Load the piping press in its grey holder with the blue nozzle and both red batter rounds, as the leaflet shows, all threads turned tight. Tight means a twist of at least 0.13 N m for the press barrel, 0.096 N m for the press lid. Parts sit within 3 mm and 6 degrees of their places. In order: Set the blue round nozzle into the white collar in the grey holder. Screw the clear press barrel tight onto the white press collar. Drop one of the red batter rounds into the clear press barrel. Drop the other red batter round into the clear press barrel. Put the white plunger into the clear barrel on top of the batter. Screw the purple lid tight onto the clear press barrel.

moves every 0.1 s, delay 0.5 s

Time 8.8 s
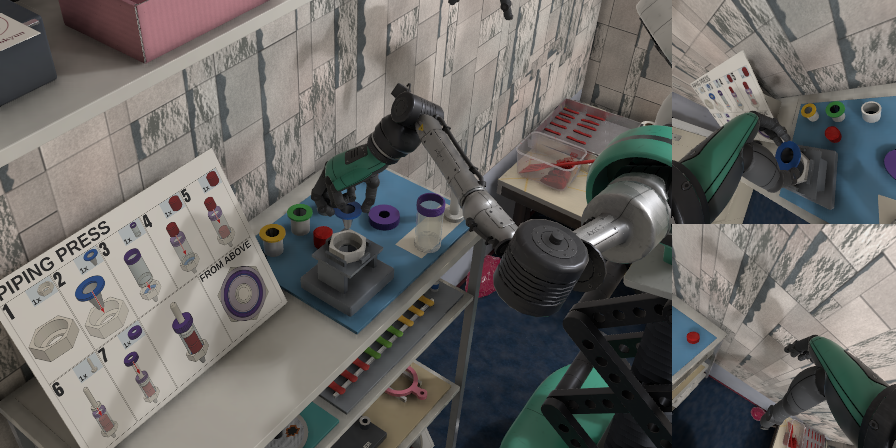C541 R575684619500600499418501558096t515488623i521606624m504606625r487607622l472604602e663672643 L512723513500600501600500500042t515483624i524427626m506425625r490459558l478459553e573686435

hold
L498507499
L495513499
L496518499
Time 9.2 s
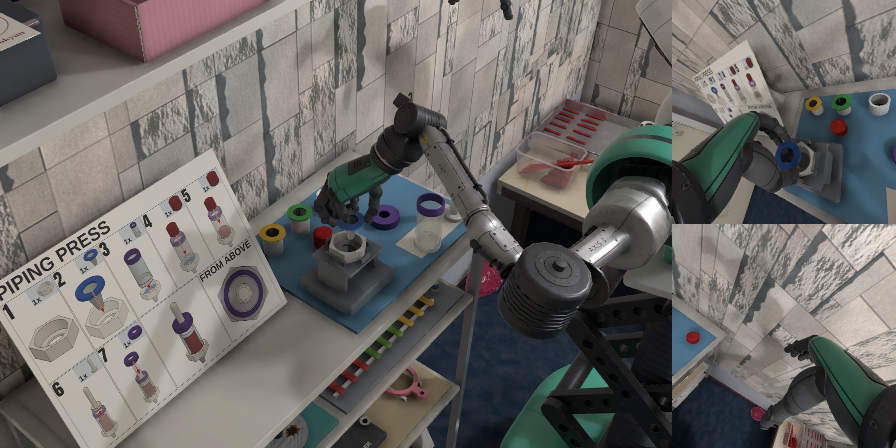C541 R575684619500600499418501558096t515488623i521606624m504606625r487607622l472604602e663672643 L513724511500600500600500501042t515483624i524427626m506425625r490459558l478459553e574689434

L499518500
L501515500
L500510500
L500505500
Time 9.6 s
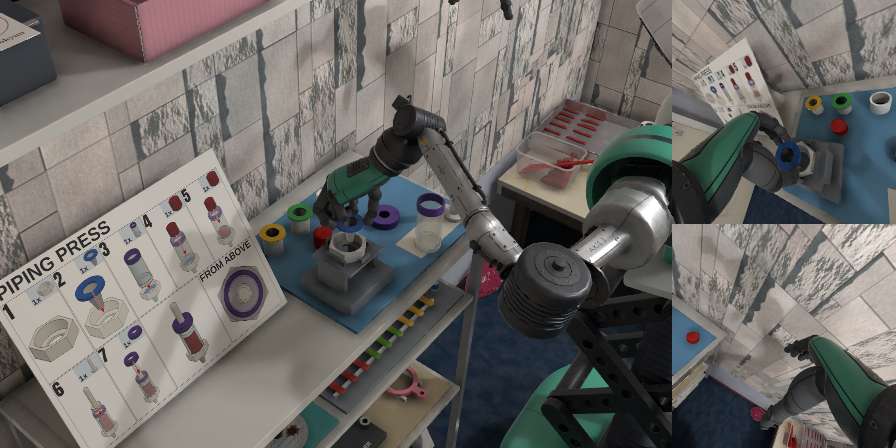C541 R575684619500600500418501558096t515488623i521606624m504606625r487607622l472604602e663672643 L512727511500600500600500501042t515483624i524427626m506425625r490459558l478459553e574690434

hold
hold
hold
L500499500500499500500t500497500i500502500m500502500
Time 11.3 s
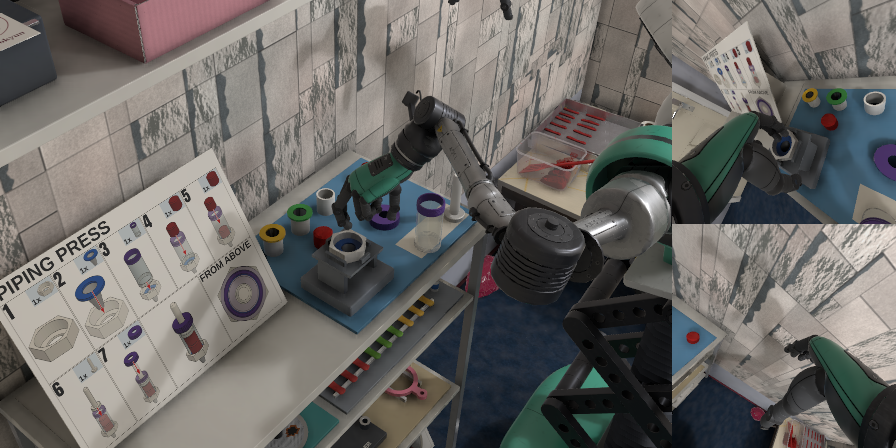C541 R575684619500600500418501558096t515488623i521606624m504606625r487607622l472604602e663672643 L525729520500600500597500526068t515495624i524412626m507413625r490459562l478460555e570674442

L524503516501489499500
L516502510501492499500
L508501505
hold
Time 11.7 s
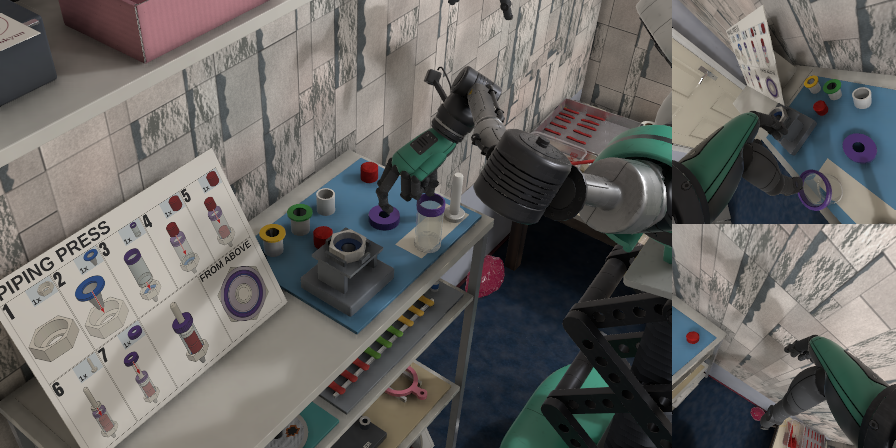C541 R575684619500600500418501558096t515488623i521606624m504606625r487607622l472604602e663672643 L542728531499600500587501550070t515496624i524411626m507411625r490459565l478461559e566658461

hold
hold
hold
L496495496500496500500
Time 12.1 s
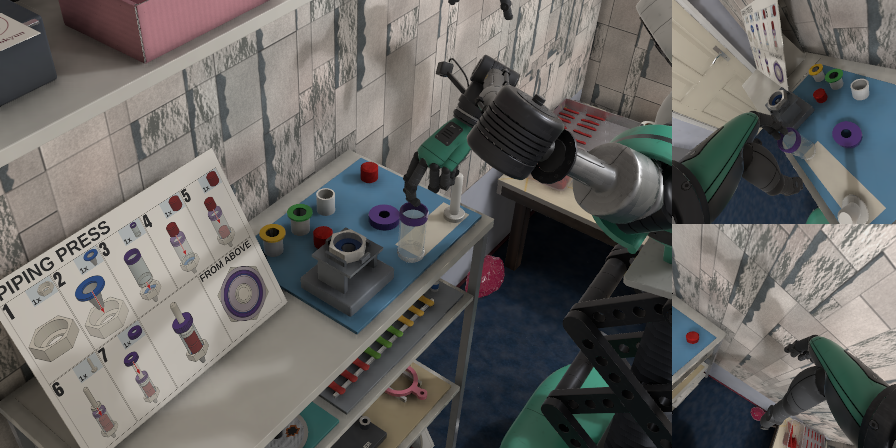C541 R575684619500600500418501558096t515488623i521606624m504606625r487607622l472604602e663672643 L550729536499600500580500560070t515496624i524411626m507411625r490459566l478461559e565654471

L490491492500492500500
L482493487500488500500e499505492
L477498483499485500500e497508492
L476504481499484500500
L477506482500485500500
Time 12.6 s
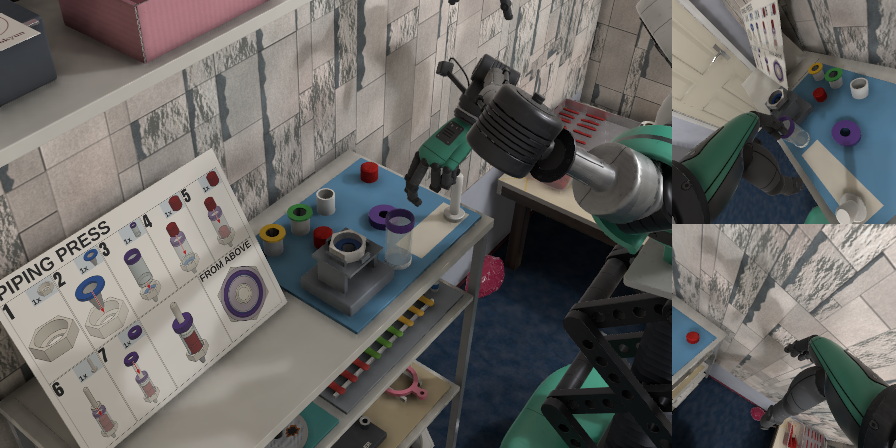C541 R575684619500600500418501558096t515488623i521606624m504606625r487607622l472604602e663672643 L550729536500600500580500560070t515496624i524411626m507411625r490459566l478461559e565654470

L483506487500489500500
L489505491500492500500
L495503495
hold
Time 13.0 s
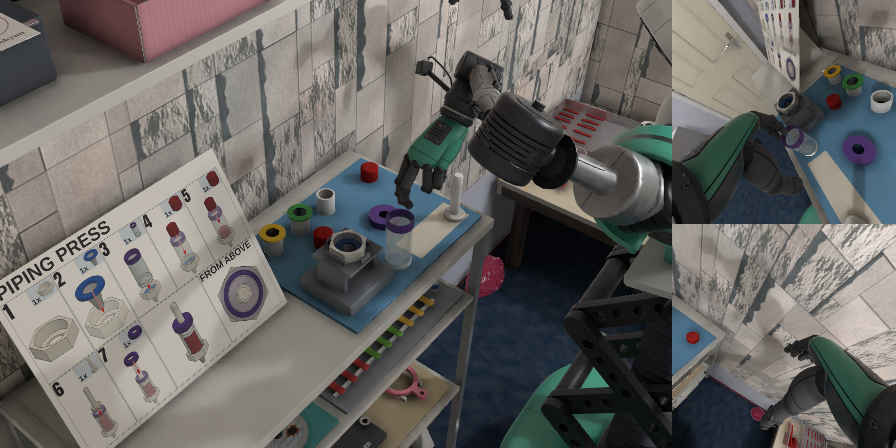C541 R575684619500600500418501558096t515488623i521606624m504606625r487607622l472604602e663672643 L542727530500600500567500574070t515496624i524411626m507411625r490459566l478461559e565657467

hold
L500499501
hold
hold
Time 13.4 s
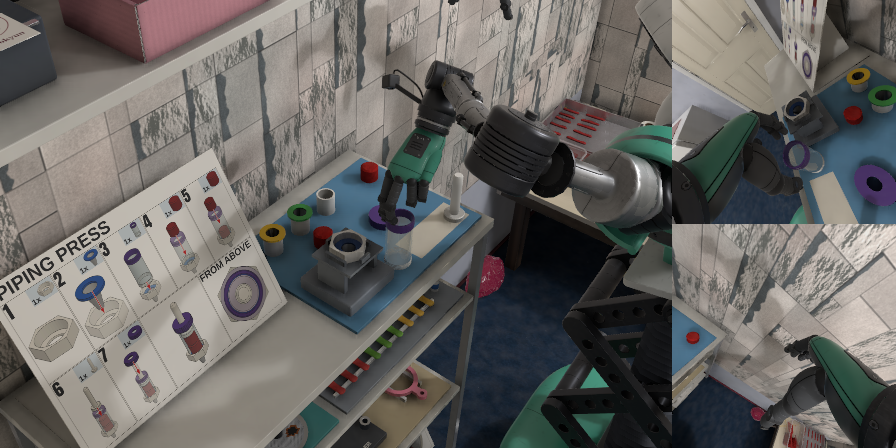C541 R575684619500600500418501558096t515488623i521606624m504606625r487607622l472604602e663672643 L535729525500600500555499584070t515496624i524411626m507411625r490459566l478461559e564658466

hold
L500505500t500495500i500503500m500505500
L500510501
L500514501t500495500i500503500m500505500
L500514501t500495500i500503500m500505500
L500512500i500504500m500505500
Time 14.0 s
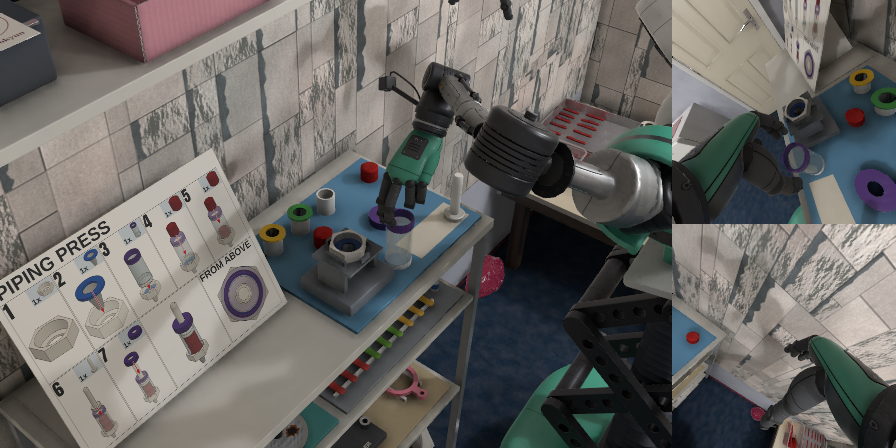C541 R575684619500600500418501558096t515488623i521606624m504606625r487607622l472604602e663672643 L535730525500600500555500584070t515496624i524411626m507411625r490459566l478461559e564658466

L500508499t500496500i500504500m500505500
L500504499t500496500i500504500m500505500
Lt500496500i500505500m500505500
Lt500496500i500505500m500505500
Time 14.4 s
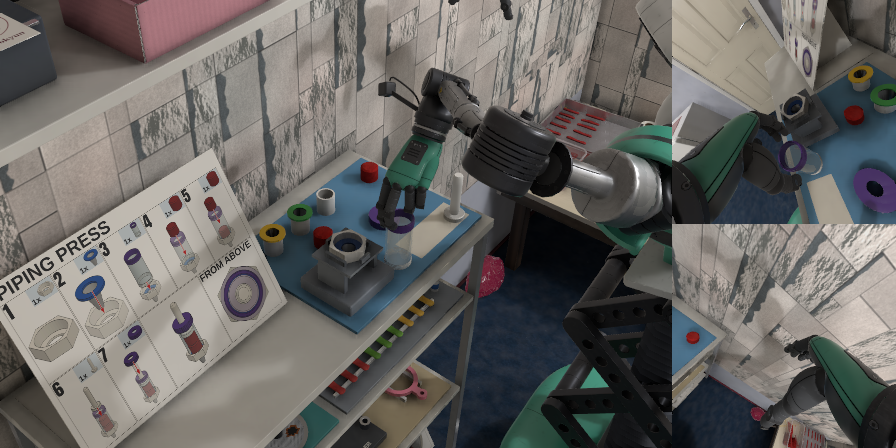C541 R575684619500600500418501558096t515488623i521606624m504606625r487607622l472604602e663672643 L535734525500600500555500583061t515491624i524414626m507416625r490459566l478461559e563659467

Lt500501500i500506500m500501500
Li500506500
Li500506500
Lt500499500i500502500m500501500
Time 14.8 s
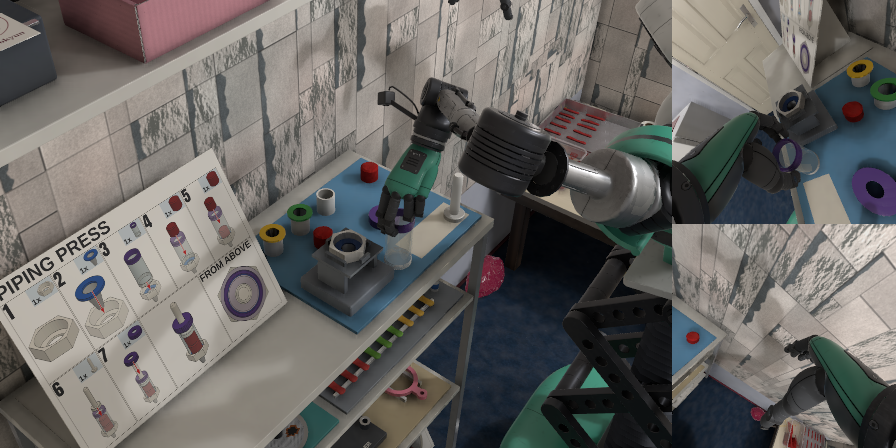C541 R575684619500600500418501558096t515488623i521606624m504606625r487607622l472604602e663672643 L535737525500600500555500584050t515486624i524419626m506423626r490459566l478461559e562660468

Lt500493499i499502499m500503499
Lt501487499i499504499m500505499r500500497l501499498
L500498500t501485498i499506498m500507498
L500489500i499507499r500500497l501499497
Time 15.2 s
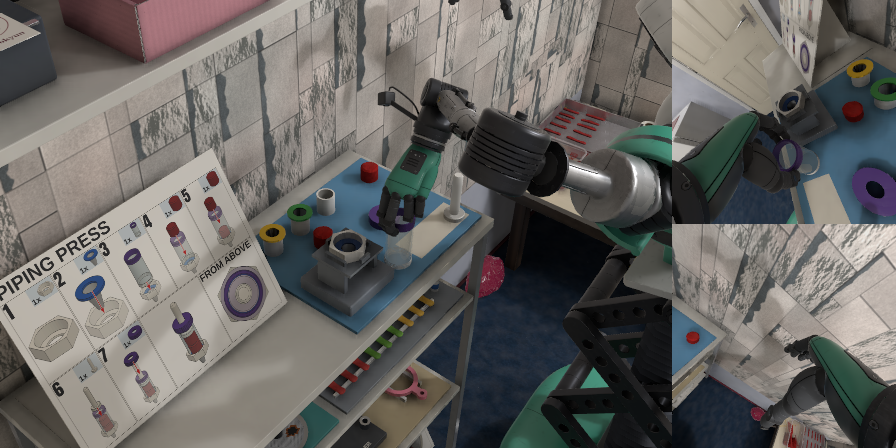C541 R575684619500600500418501558096t515488623i521606624m504606625r487607622l472604602e663672643 L535737525500600500555500584048t515487624i524426626m506424626r490459566l478461559e562660468

L500478500500499500500i499508499m500508498r500500497
L499465499500495500500l500500498
L496455497500490500500r500500497l500500498
L490451494500487500500e512482502
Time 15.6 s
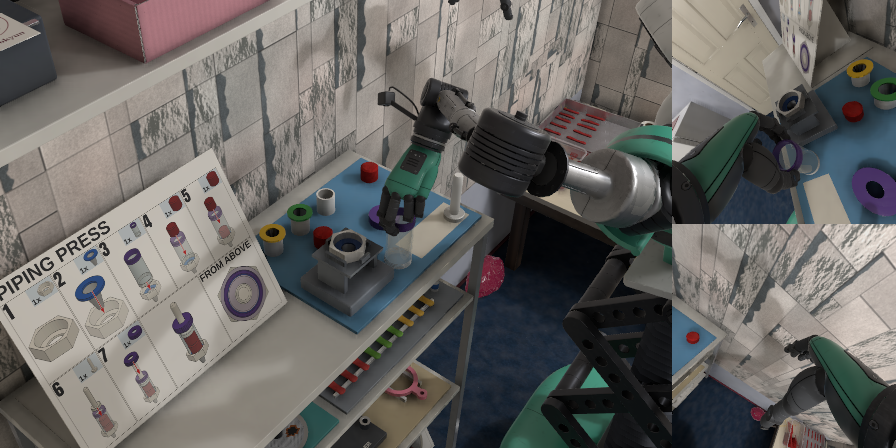C541 R575684619500600500418501558096t515488623i521606624m504606625r487607622l472604602e663672643 L535737525500600500555500584045t515485624i524426625m506425625r490459564l479461558e562660468

L482453489499485500500t500486498r500499497l500499498e511483503
L472463483499485500500
L465475478500486500500r500499497l500499498
L463490478500487500500
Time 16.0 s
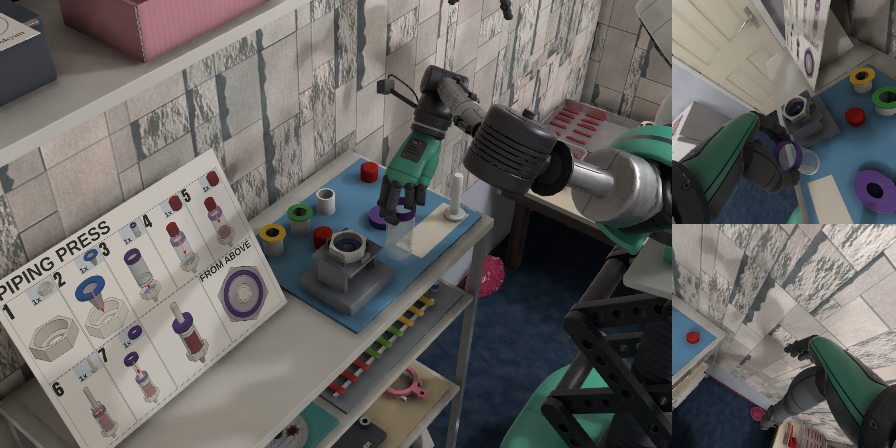C541 R575684619500600500418501558096t515488623i521606624m504606625r487607622l472604602e663672643 L534726525500600500551500586044t515485624i524427626m507425625r490459561l479460555e565656466

L467502480499489500500
L476508486499492500500r500499499l500499499
L486508491500495501500
L494505496
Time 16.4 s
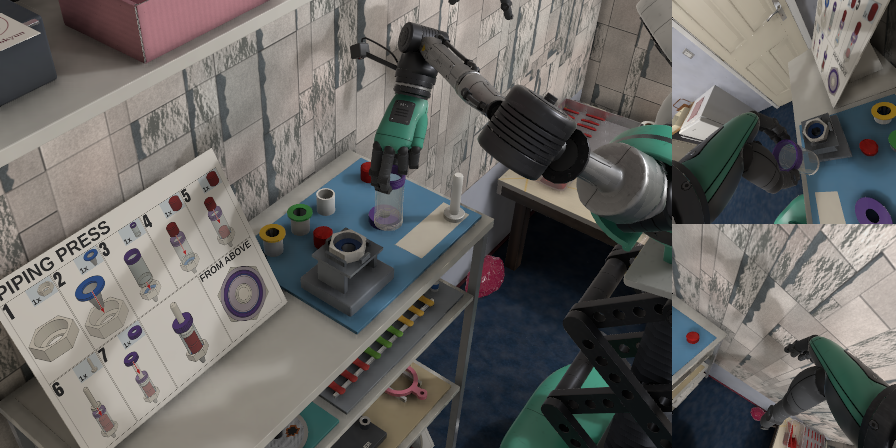C541 R575684619500600499418501558096t515488623i521606624m504606625r487607622l472604602e663672643 L525708519500600500531500595044t515485624i524427626m507425625r490458558l478459553e568652467

hold
hold
hold
hold
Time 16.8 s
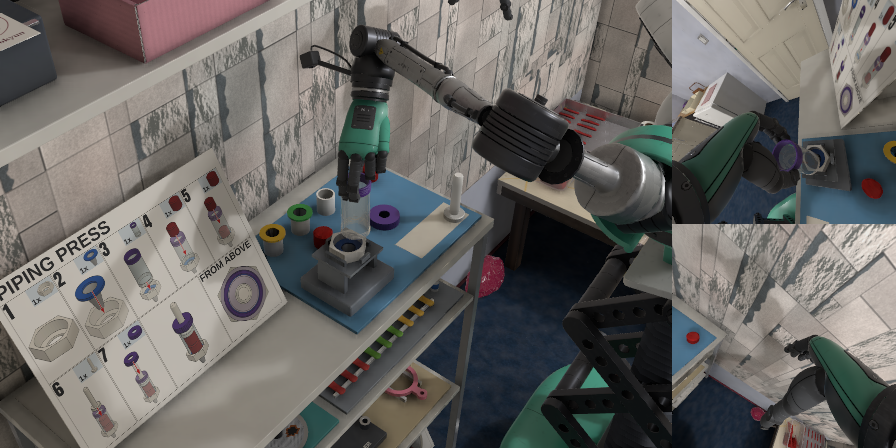C541 R575684619500600500418501558096t515488623i521606624m504606625r487607622l472604602e663672643 L513709512501600500517500599044t515485624i524427626m507425625r490458556l478458551e566654468

L500503499
L499506499
L499508499
L499508499
L500507498
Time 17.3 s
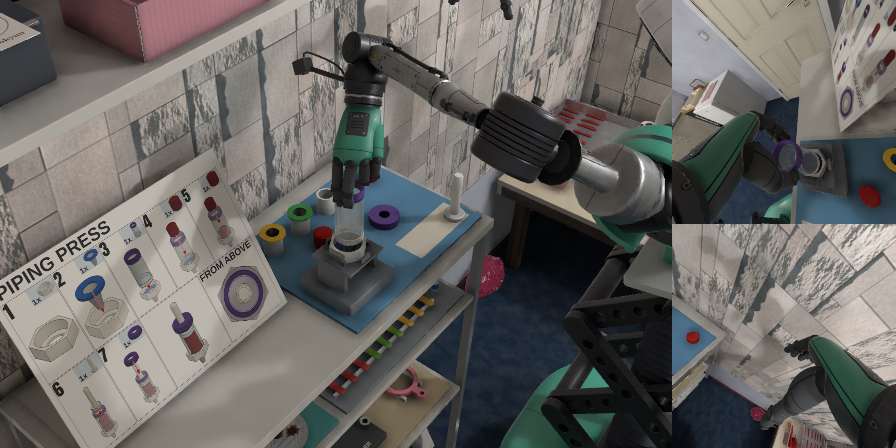C541 R575684619500600500418501558096t515488623i521606624m504606625r487607622l472604602e663672643 L512710511500600500516500599044t515485624i524427626m507425625r490457556l478458551e566654468

L501505498500503500500
L501503498500522500500
L501501499500543500500
L502501500500553500500
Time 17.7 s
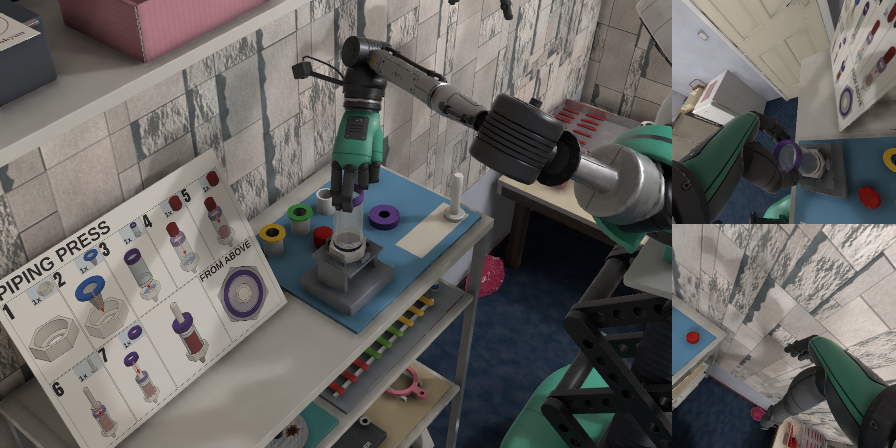C541 R575684619500600500418501558096t515488623i521606624m504606625r487607622l472604602e663672643 L511713511500600500516500599044t515485624i524427626m507425625r490457556l478458551e565655468

L502501501500555501500
L501501501500555501500
L501501501500556500500e511555452
L501502501500556500500
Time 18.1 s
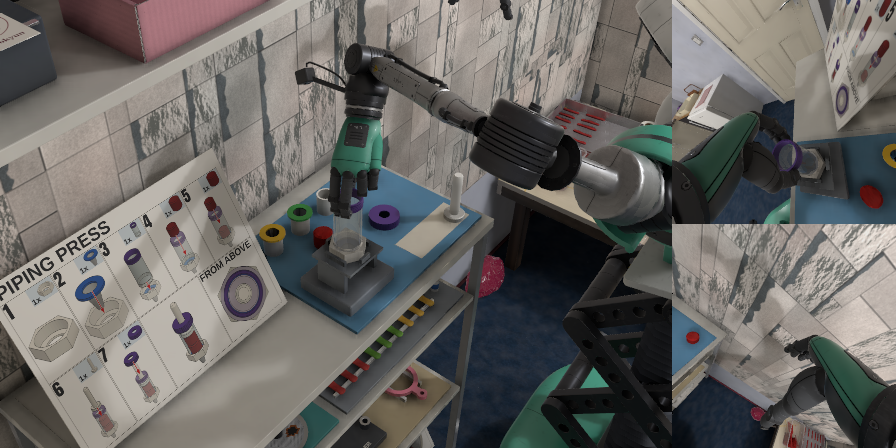C541 R575684619500600499418501558096t515488623i521606624m504606625r487607622l472604602e663672643 L511714510500600500537500593044t515485624i524427626m507425625r490457556l478458551e567657460

L501502501501555500500
L501502501501555500500
L501502501501556501500
L501502501501556501500
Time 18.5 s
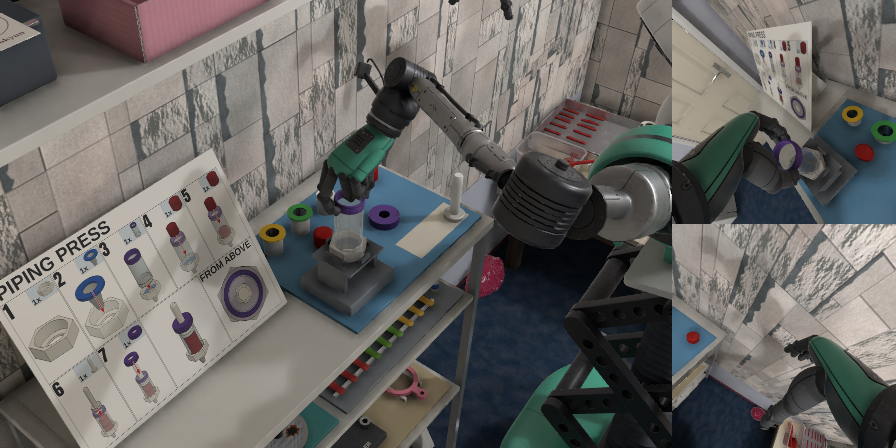C541 R575684619500600499418501558096t515488623i521606624m504606625r487607622l472604602e663672643 L512714511500600500592500538044t515485624i524427626m507425625r490457556l478458551e573672440

L500502501501555500500
L500502500500555499500
L501502499500556499500e495452506
L500501499501555500500
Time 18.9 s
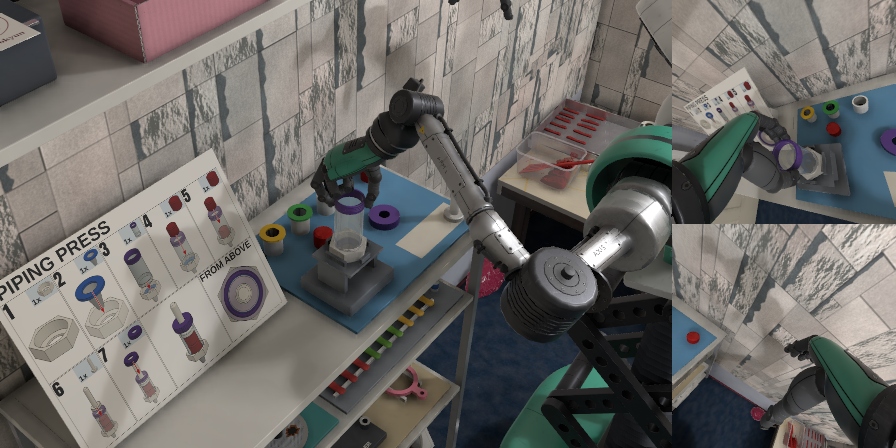C541 R575684619500600499418501558096t515488623i521606624m504606625r487607622l472604602e663672643 L512714511500600500591499459044t515485624i524427626m507425625r490457556l478458551e576698432

L500501501502551500500
L499501501502533499500
Lt502486499i500507499m499506499
L500500501501502499500
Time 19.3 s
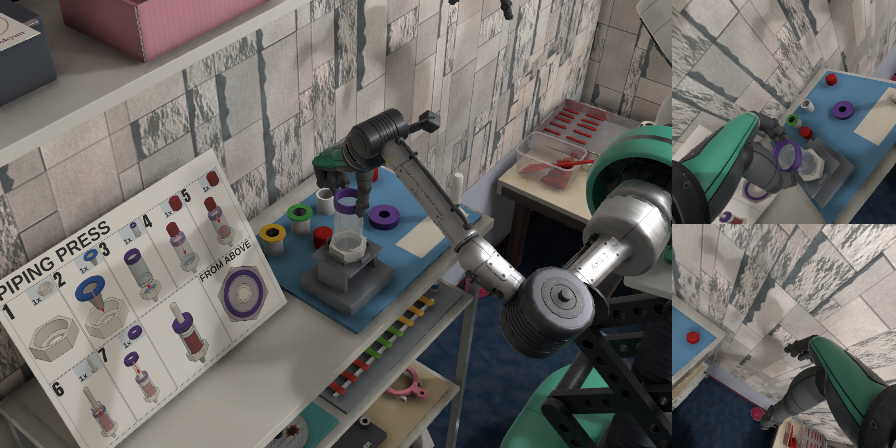C541 R575684619500600500418501558096t515488623i521606624m504606625r487607622l472604602e663672643 L513715511500600498533498406044t514485624i523427626m506426625r490457556l478458551e575689433

hold
hold
hold
L501501501t500492499i500503499m500503499
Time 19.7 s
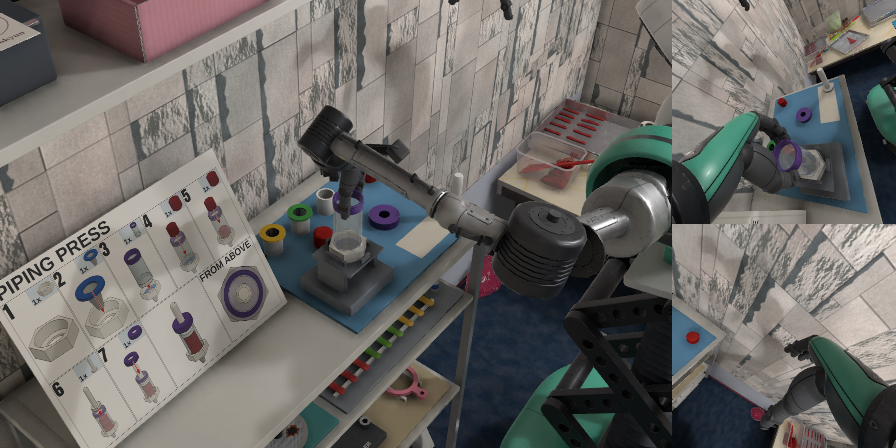C541 R575684619500600500418501558096t515488623i521606624m504606625r487607622l472604602e663672643 L513715511499600499475499403044t515486624i523427626m506426625r490457556l478458551e570676441

L501501501501497499500t499500500i500499500m500499500
L501501500501491499500t500501500
L500501500500483499500t500501500i500498500m500498500
L500501500499468499500t501501500i500497500m500498500
L501500500499454499500t501502500i500497500m500497500
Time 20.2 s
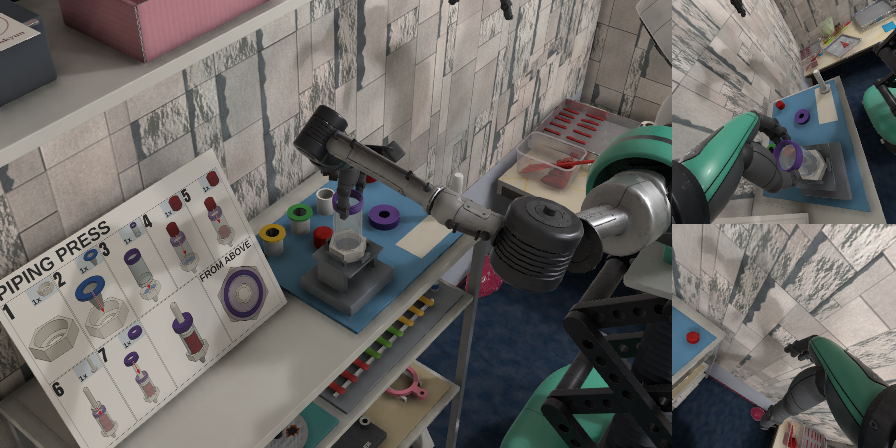C541 R575684619500600500418501558096t515488623i521606624m504606625r487607622l472604602e663672643 L513715511499600499474499403044t515486624i524428626m506426626r490457556l478458551e570676441

L501499502500447500500t500506500i500490500m500491500r500500503l501502502
L500498502500444501500t500504500r500501504l500501503
L499498501500442501500t500501500r500502507l501502505
L499499500500442500500t500498500m501499500l500501504
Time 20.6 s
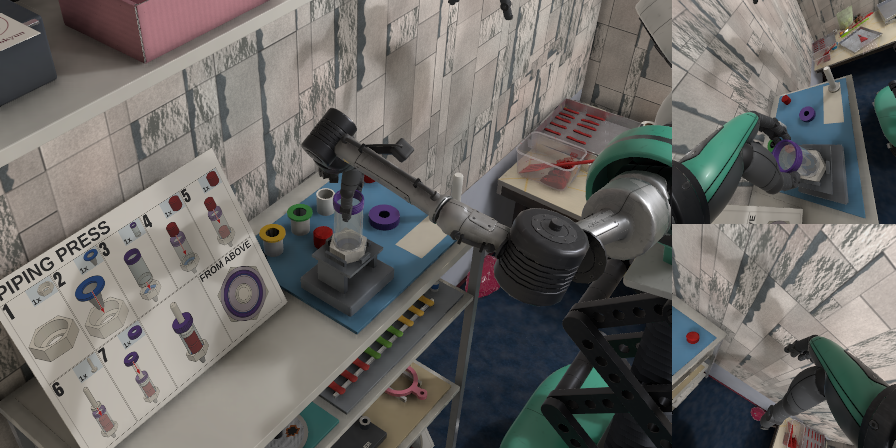C541 R575684619500600499418501558096t515488623i521606624m504606625r487607622l472604602e663672643 L513715511500600499501499400049t515488624i524425626m506424626r490457556l478458551e573682436

L499499499499443500500i499500500r499500503
L500499498499443500500r500500502l500500502
L500499498499443500500r500500502e496421520
L499499499499442499500l501500502
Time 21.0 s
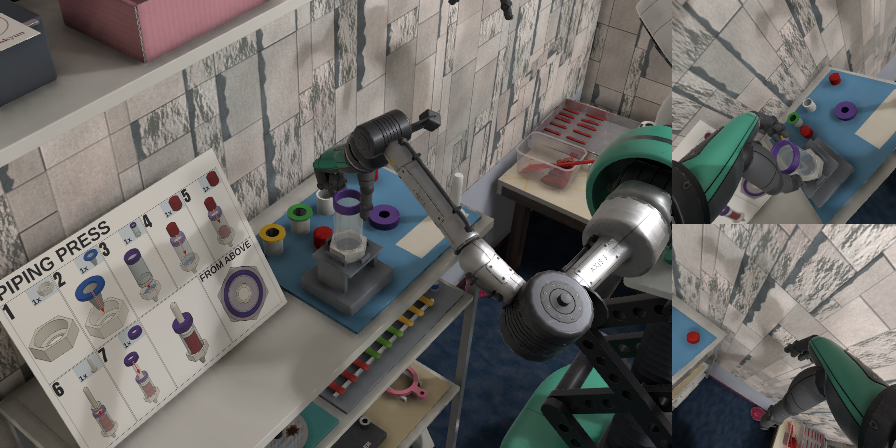C541 R575684619500600500418501558096t515488623i521606624m504606625r487607622l472604602e663672643 L513715511500600500572500431062t515493624i524416626m506416626r490459560l478459554e576701432

L499499501500443499500r500500502
L499499501500443500500
L499499500499443500500l500501501
L499499499499443500500
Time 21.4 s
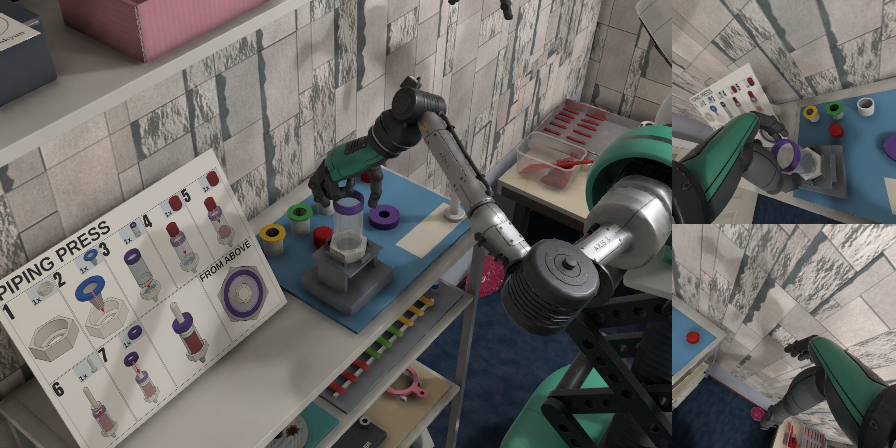C541 R575684619500600500418501558096t515488623i521606624m504606625r487607622l472604602e663672643 L512715511500600500600500507060t515491624i523416626m507416626r490459564l478460558e575679435

L500499499500443500500
L500499499500446500500
L500499500500464499500
hold
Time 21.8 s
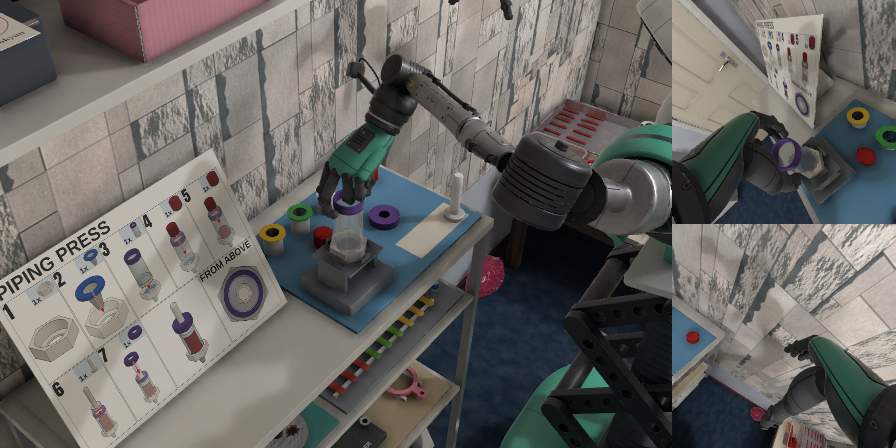C541 R575684619500600500418501558096t515488623i521606624m504606625r487607622l472604602e663671643 L512715511500600500562500579060t515491624i523416626m507416626r490459566l479461559e570656457

L500499499500498500500
hold
hold
hold
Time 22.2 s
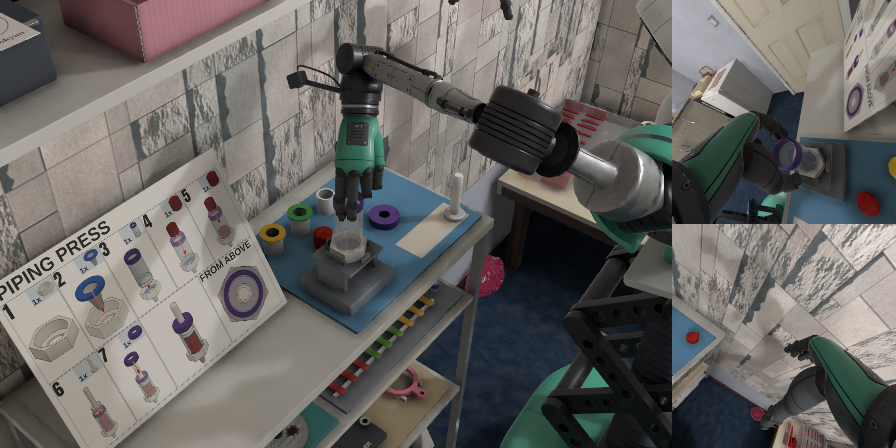C541 R575684619500600500418501558096t515488623i521606624m504606625r487607622l472604602e663671643 L512715511500600500495500600060t515491624i523416626m507416626r490459566l479461560e565654473

L500500499t500498500i500502500m500503500
L500499498500502500500t500492500i500507500m500508500e499504495
L500499499500508500500t500488500i500511500m500512500e501503492
L500500499500517500500t500497500i500504500m500501500
